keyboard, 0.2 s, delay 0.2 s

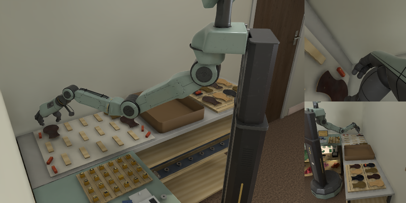R -601 774 1297, -25 85 46, -93 -7 -36, 61, tips 19 16 149, 31 96 150, 8 96 150, -13 48 79. Base. Camera 879, -1 45 89, 100 2 0

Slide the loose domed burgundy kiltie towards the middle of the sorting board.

> x1
